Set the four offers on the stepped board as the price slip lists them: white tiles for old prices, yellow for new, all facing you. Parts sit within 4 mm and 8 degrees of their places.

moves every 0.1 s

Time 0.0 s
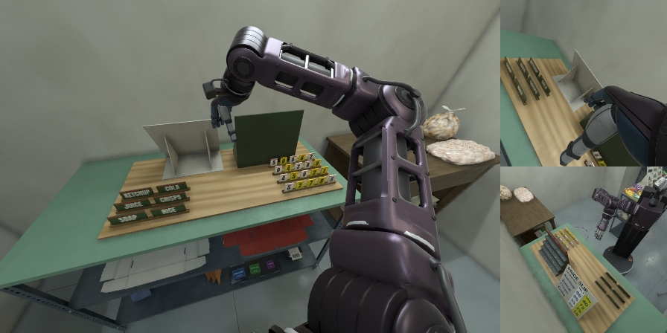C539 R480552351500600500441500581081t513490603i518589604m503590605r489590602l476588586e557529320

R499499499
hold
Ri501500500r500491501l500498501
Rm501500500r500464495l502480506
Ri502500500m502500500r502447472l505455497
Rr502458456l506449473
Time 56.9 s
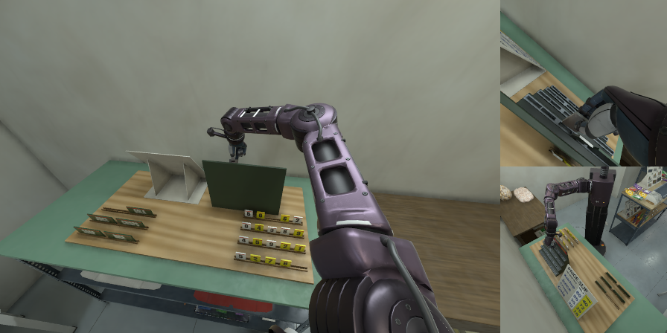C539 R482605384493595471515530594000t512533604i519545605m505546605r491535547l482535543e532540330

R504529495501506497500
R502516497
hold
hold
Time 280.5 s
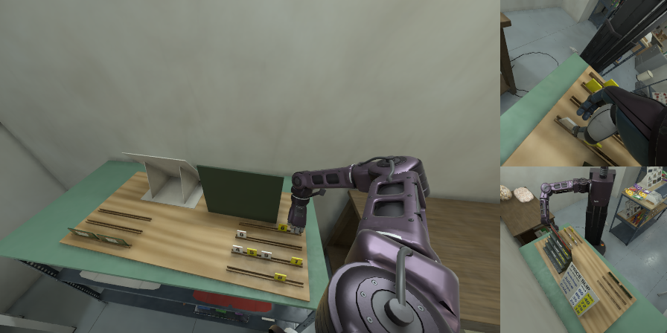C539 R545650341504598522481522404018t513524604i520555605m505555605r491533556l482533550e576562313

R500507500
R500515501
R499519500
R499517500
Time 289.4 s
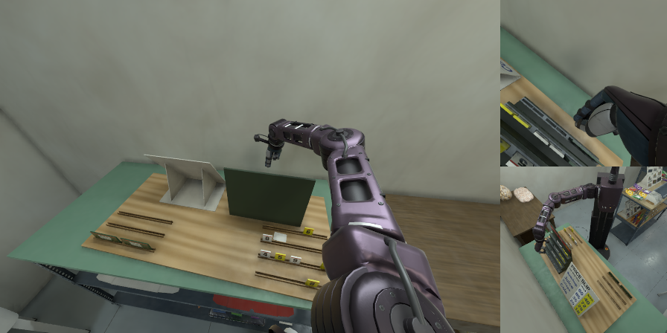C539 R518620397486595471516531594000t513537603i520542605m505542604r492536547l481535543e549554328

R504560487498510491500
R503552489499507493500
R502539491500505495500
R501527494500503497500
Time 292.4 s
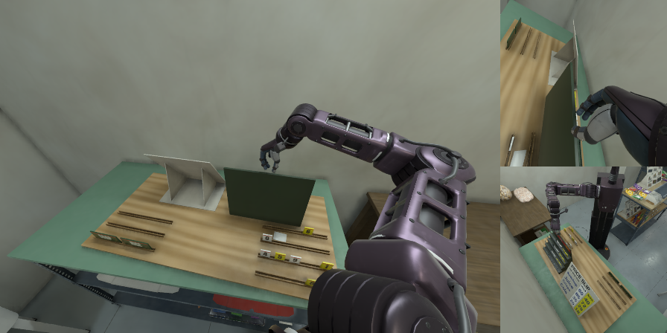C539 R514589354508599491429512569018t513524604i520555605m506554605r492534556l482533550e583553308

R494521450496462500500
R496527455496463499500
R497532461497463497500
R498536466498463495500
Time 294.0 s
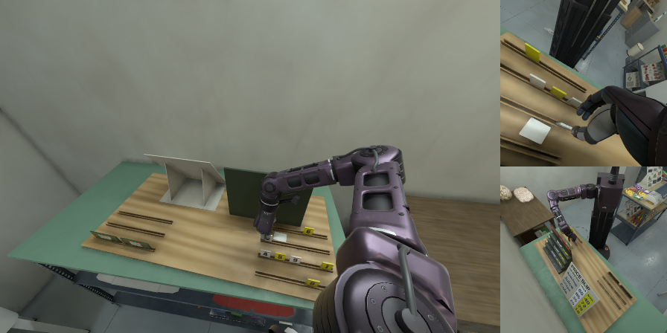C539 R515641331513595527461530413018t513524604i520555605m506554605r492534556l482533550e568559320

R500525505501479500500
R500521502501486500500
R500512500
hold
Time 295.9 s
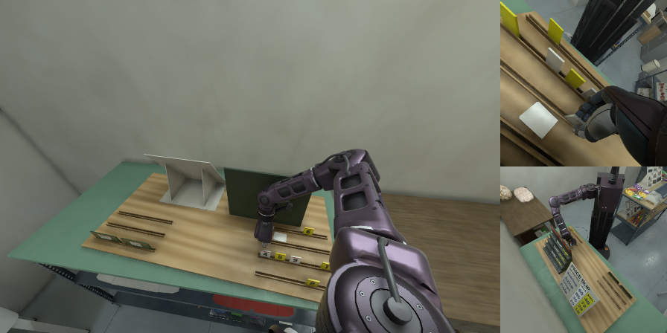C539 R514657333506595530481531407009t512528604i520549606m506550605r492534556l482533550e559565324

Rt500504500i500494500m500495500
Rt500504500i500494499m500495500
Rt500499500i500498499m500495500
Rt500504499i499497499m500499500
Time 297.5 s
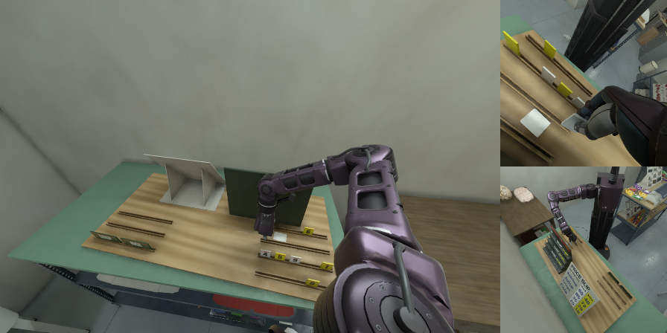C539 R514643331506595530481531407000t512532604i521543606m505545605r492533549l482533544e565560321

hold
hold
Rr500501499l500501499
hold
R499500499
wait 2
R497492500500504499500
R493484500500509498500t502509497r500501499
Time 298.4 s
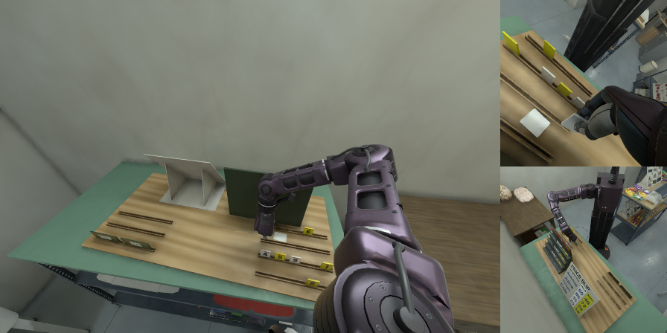C539 R514642331507595530480531407000t512532604i521543606m505545605r492535548l482535543e565559321

R488477502499517496500
R484474503499524495500e493490505
R480472505498530494500e490488505
R478470505497534493500e488489506
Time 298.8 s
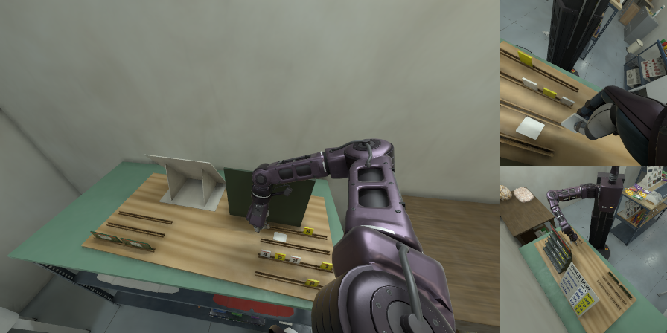C539 R509632332521595524455531416000t513532604i521543606m505545605r492536547l482535543e563556323

R478470506496536493500e490491505
R479470507495536494500e491490504
R481469508495537495500i497493497e494487502
R482468509495537496500
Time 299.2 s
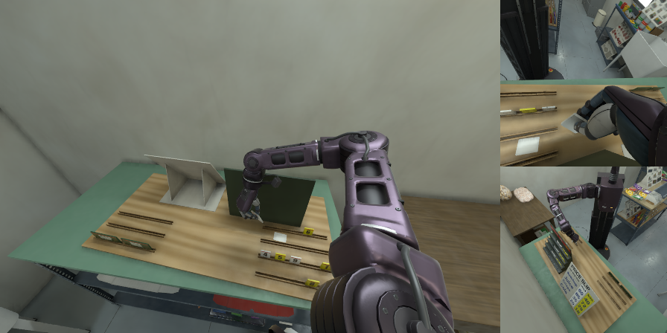C539 R501621335536593504424532444000t513532604i520543606m505545605r492536547l482535543e559552324

R483466510495537497500
R485465511495536498500
R487464512495537499500i499495498
R489464514495537500500
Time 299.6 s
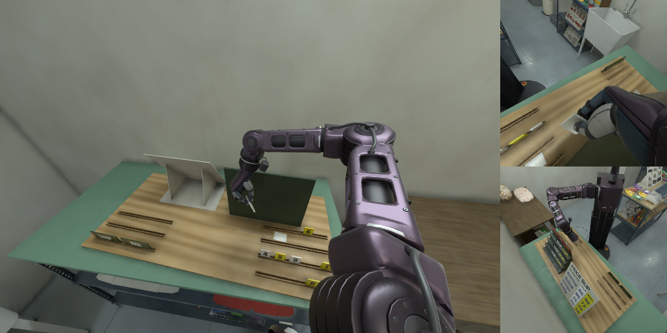C539 R495607339535591479406532486000t512531604i519543606m505545605r492536547l482535543e559547324

R492464517496537501500e507488495
R495464520497537501500
R498465525498537501500
R501467529498537501500
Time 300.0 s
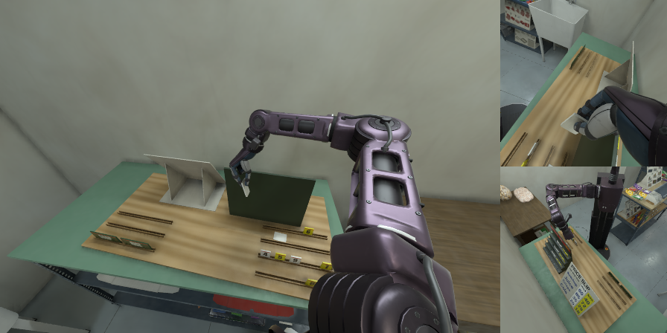C539 R493593346518590461410531531000t513531604i520543606m505545605r492536547l482535543e562543322

R505471536499537500500
R509475542500537500500
R513480549501537499500e496490500
R516486554502537498500e491489502
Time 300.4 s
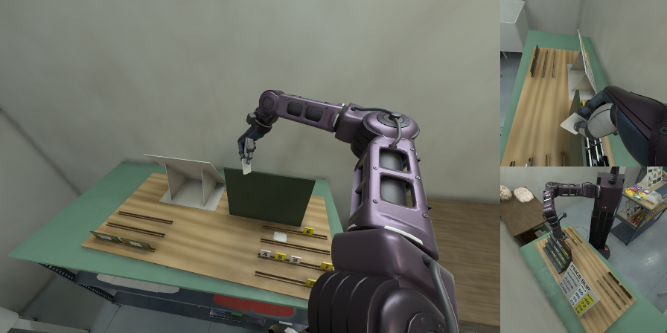C539 R494584360499590456432532566000t513531604i520543606m505545605r492536547l482535543e562540321

R519495558502537497500e485493506
R522506560502536495500e479498509
R523521557502534494500e475502511
R521534550502532492500e472508512
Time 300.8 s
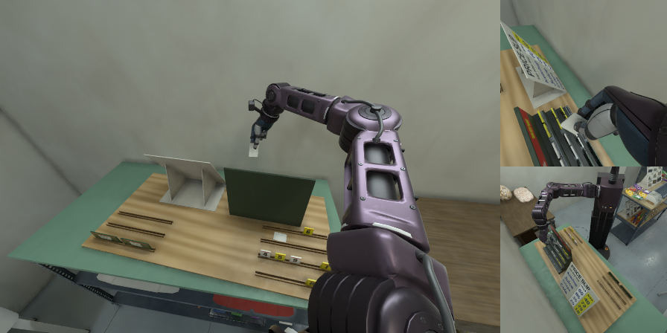C539 R502583383482591462473533591000t513531604i520543606m505545605r492536547l482535543e554538324

R518549538502527491500e475519512
R514559525502523490500
R510567512501518490500
R506569502500514490500
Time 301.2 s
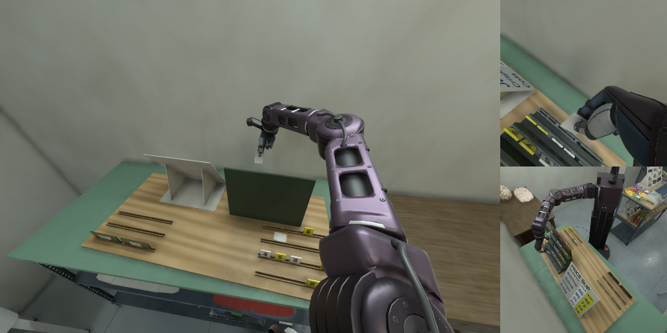C539 R509605398480593470513533594000t513531604i520543606m505545605r492536547l482535543e545546328

R503570495500510491500
R502569492500508492500
R501563490499506494500
R500554490499505495500
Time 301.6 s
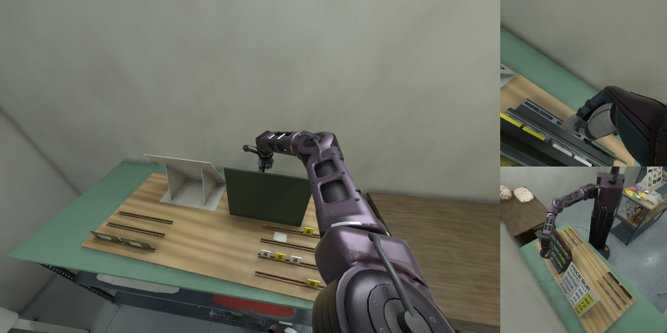C539 R510632396487595471528532591000t513531604i520543606m505545605r492536547l482535543e539558330

R500540492
R499528494500501498500
R500514497
Rt500509497
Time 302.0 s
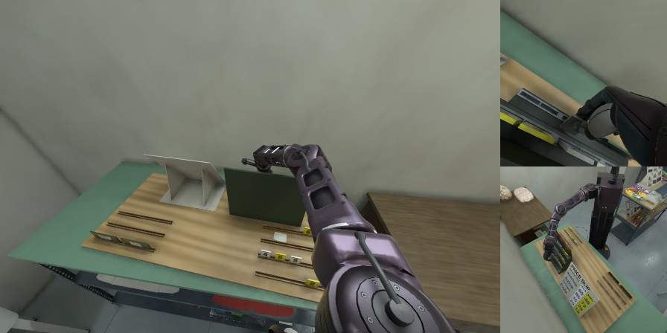C539 R510645394489595470531532590000t513531604i520543606m505545605r492536547l482535543e535566330

hold
R500498498501500500500
hold
hold
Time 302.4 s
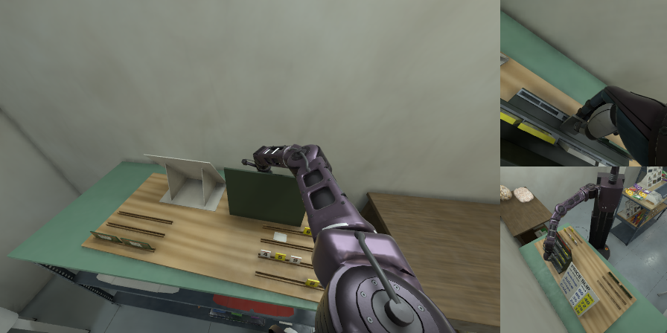C539 R510645394489595471531531590000t512531604i520543606m505545605r492536547l482535543e535566330

hold
hold
hold
hold
R500498498
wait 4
R500499500
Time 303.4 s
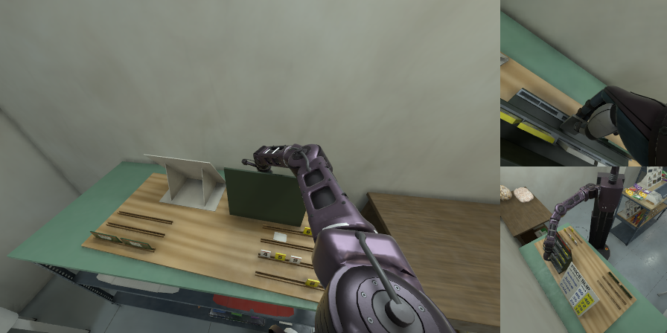C539 R510645394489595471531531590000t512531604i520543606m505545605r492536547l482535543e535566330

R501499503
R501499504500500501500
R501498505
R501498505501501501500
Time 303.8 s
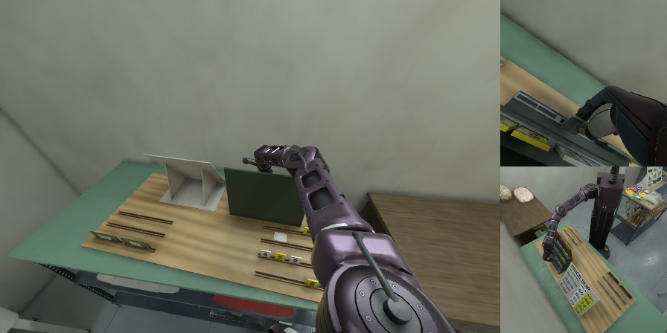C539 R511645396488595471531531590000t512531604i520543606m505545605r492536547l482535543e533567330

R501498505501501501500
R501499504
hold
R500501499
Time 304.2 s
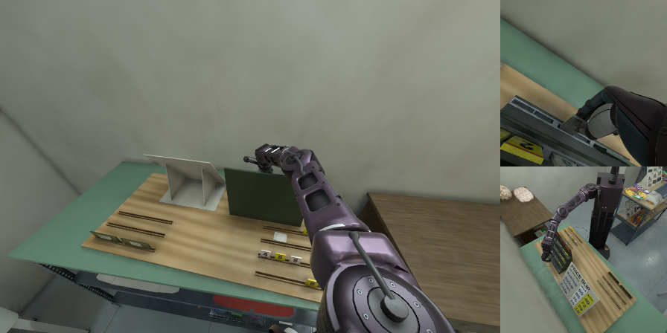C539 R511644398487595472532531590000t512531604i520543606m505545605r492536547l482535543e531569330

R500502498
R500504498
R500504499
R499503498
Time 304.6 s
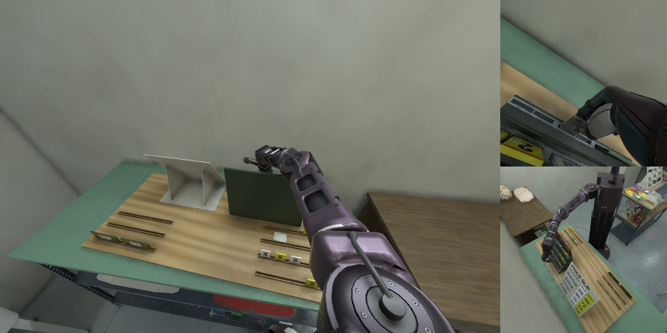C539 R511646398487595472532531590000t512531604i520543606m505545605r492536547l482535543e530571330

R499501496
R500500495
R500500494
R499500494
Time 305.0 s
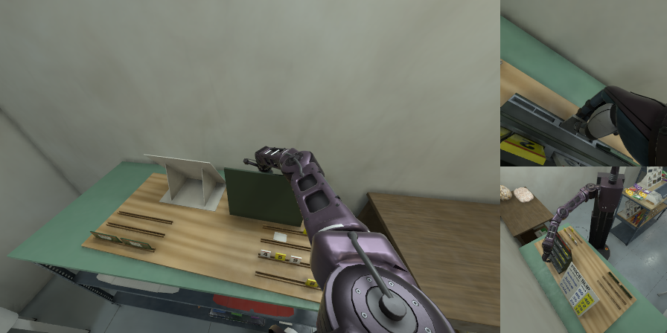C539 R511647398487595472532531590000t512531604i520543606m505545605r492536547l482535543e532570330

R498500494
R499501494
R499502494500500501500
R499502494t502510497
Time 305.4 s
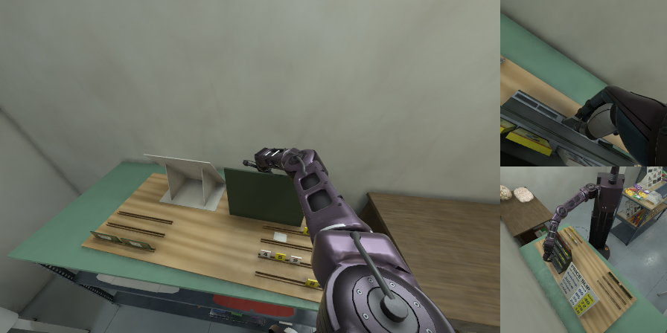C539 R511648396487595472532531590000t512531604i520543605m505545604r492536547l482535543e534569330

hold
hold
Ri499496498m500497499
Rt501505498i500498499m500499499
Rt500499500i500501500m500501500
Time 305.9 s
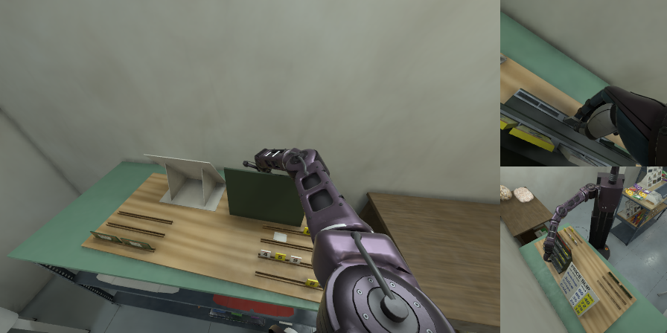C539 R511648395486595472531531590001t512531604i520543605m506545604r492536547l482535543e534569330

Rt500497500i500502500m500502500
Rt500496500i500504500m500504500
Rt500494500i500510500m500507500r500500501l500499502
Rt500497500m500506501r500499503l500499503
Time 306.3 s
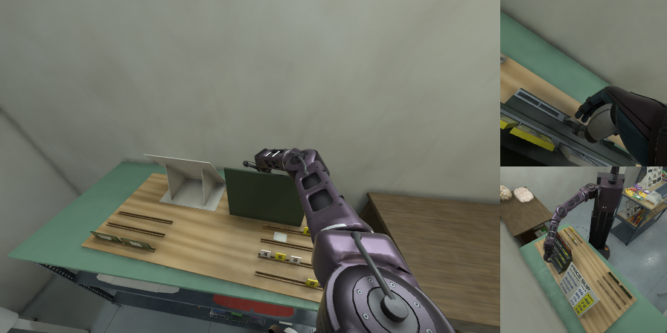C539 R510648395486595472531531590013t512525604i520550605m505551604r492536547l482534544e534569330

Rr500498506l501498503
Ri500502500l501499504
R500493499m500501500l500500503
R500484499r500500502l500500503
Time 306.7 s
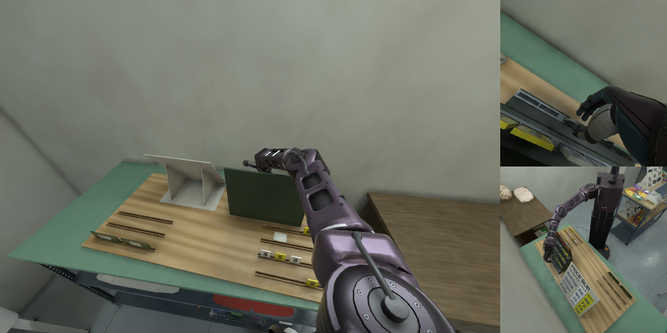C539 R511647395486595472531531590016t512525604i520554605m506553605r492534553l482533548e534569330

R500470497500499502500r500500502
R500457495499497505500
R500445492497494509500r500500501l500500501e531469497
R499438488495491513500r500500501e533470493
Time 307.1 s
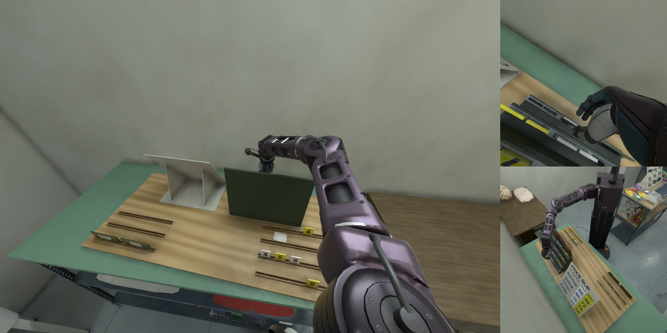C539 R510630393480593469524535590016t512525604i520554605m506554605r492534555l482533550e543559330

R498434483494489515500e535474491
R497434478493488516500e534478488
R494437470494487515500
R492441463496486513500
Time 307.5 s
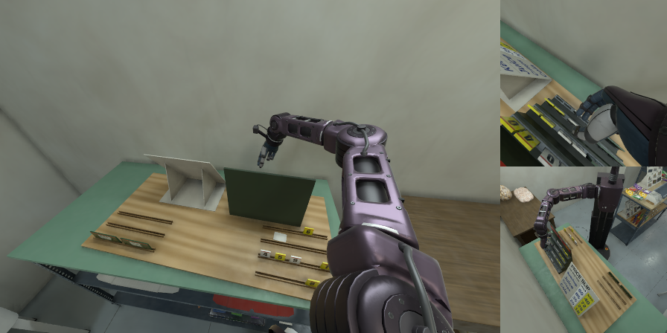C539 R508605384468585458501545590016t512525604i520554605m506554605r492534555l482533550e557549325

R490449454498485510500
R488456446501484508500t500501500i500499500m500499500
R486469439504484505500t500505500i500495500m500495500
R485481434506483502500
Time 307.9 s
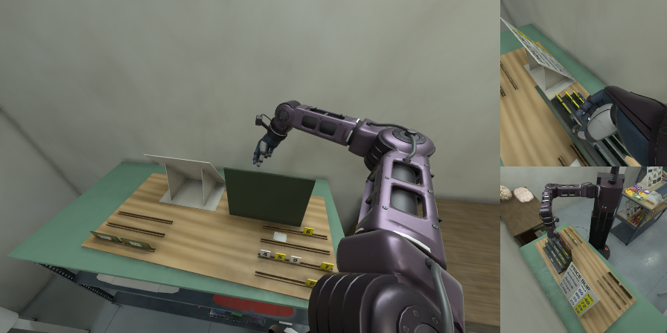C539 R504590363470584455479540589011t512527605i520551605m506551605r492534555l482533550e571548317

R485500434507483497500t500505500i500495500m500495500
R486519438507482492500t500505500i500495500m500495500
R490539449506483487500t500505500i500495500m500495500
R495554462505484483500t500505500i500494500m500495500e491503507
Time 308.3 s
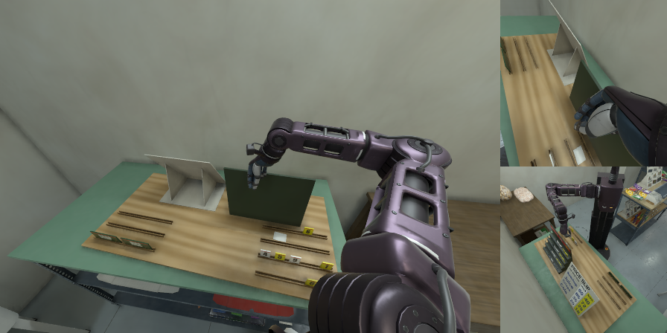C539 R500596344487590458465535587001t512532605i520546606m506545605r492534555l482533550e576551314

R502563475506486481500i500497500m500499500e486501511
R509565485507487482500t501506498i499496498m499497498r500500499l500500499
R518564490510489485500t501511496i498494497m499494497r500500497l501500498
R526562494514490489500
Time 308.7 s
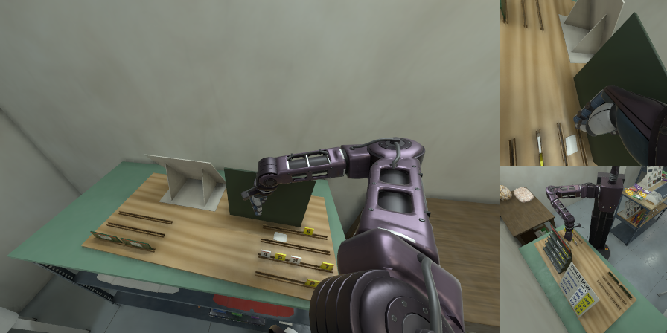C539 R506625336518594470458535584000t512536604i519540605m505542604r492534554l482533549e572553317

R534558496518491494500r500500498l501500498
R540555497521491498500i499497499r500500498l500500498e525524479
R542549498522493502500r500500498l500500498e528521474
R539542499520495504500r500500498l500500498e523515477
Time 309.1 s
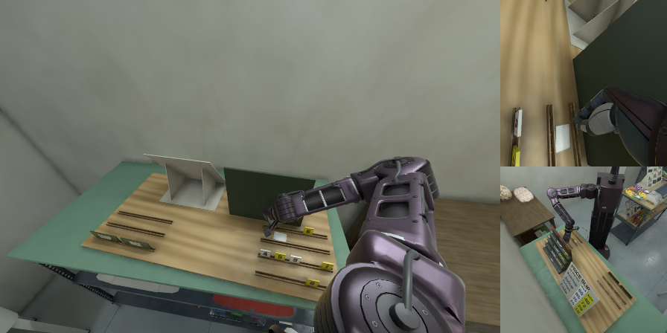C539 R521645337522598498449513585000t512536604i519540605m505542605r492534551l482533546e578561312

R531534499516496504500r500500498l500500498
R520526499510497504500r500500498
R509516500506498503500r500501498l500501498
R503508500
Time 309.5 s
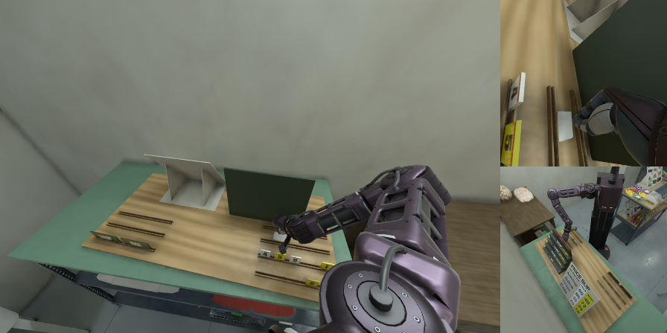C539 R528655337517598511446501584000t512536604i519540605m505542605r492534549l482533544e582564308

R500502500
Rr499501499l500501499
hold
Rr500501499
Rr500501499
R499500501
hold
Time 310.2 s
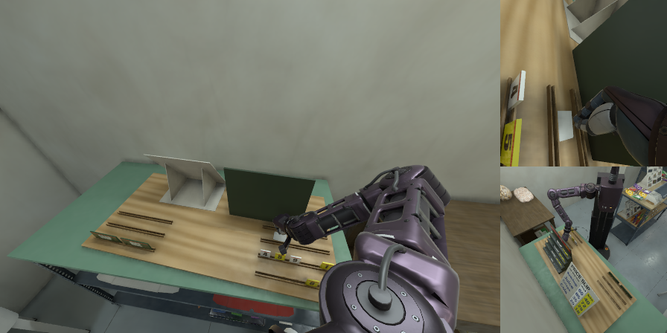C539 R528655337517598511446500584000t512536604i519540605m505542605r492536547l482535543e582564308

R499500501
hold
hold
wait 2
R499507500
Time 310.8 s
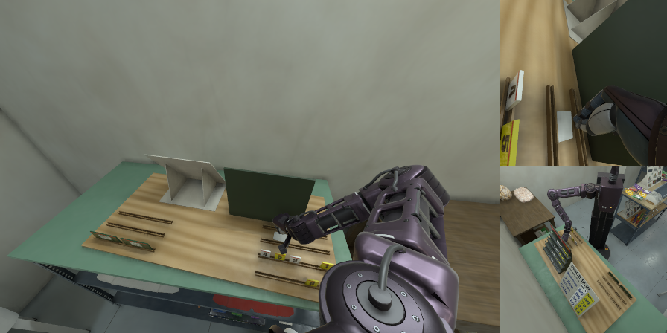C539 R528655338517598512446500584000t512536604i519540605m505542605r492536547l482535543e582564308

R500514500
R500518500
R500516499
R500510499
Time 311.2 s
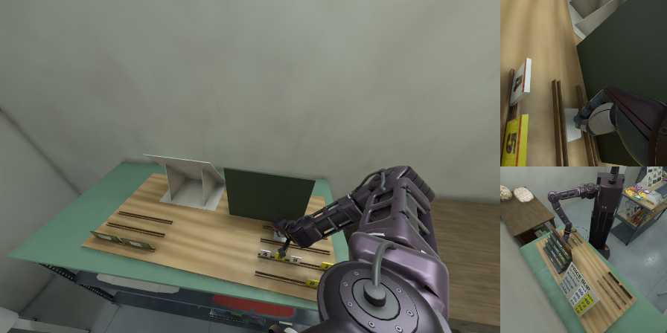C539 R529662338517598511446500584000t512536604i519540605m505542605r492536547l482535543e578567311

hold
R500500499500501499500
hold
hold
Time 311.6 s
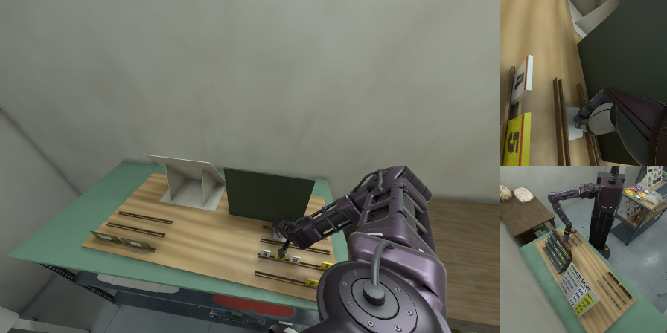C539 R529662338518598511447500585000t512536604i519540605m505542605r492536547l482535543e578568312

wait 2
R499501500
R499503499500499500500
R499503499
R499502499
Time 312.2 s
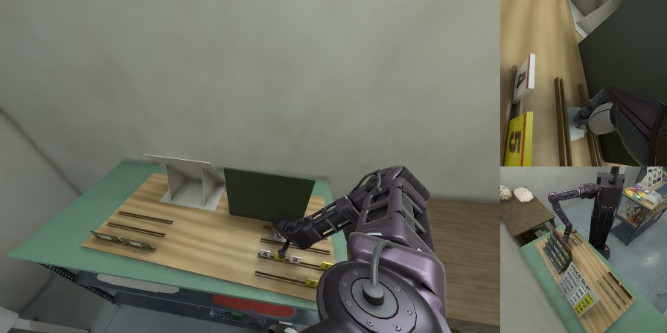C539 R529663338518598511446500584000t512536604i519540605m505542605r492536547l482535543e577568312

R499502500
R499502500
R499500499
hold
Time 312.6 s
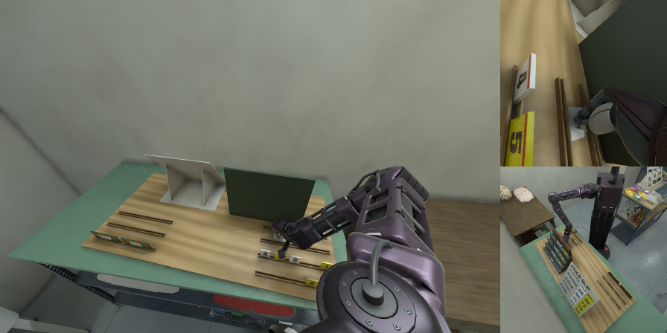C539 R529663338518598511446500584000t512536604i519540605m505542605r492536547l482535543e577568312

hold
R500500500
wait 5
R499501500
hold
hold
hold
R498501500
R494502501
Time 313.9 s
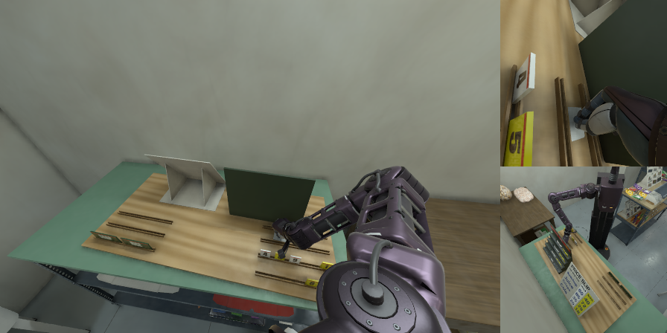C539 R529663338518598511446500584000t512536604i519540605m505542605r492536547l482535543e577568312

R490502502
R487502502
R487502503
R486502503
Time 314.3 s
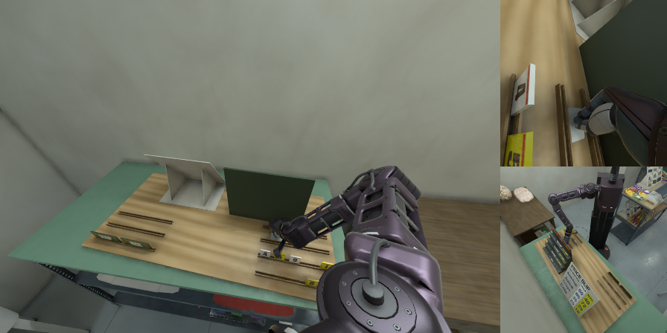C539 R525664339518598511446500584000t511536604i519538604m505542605r492536547l482535543e574569314

R487502503i500499499
R487502502
R487502502
R487503502
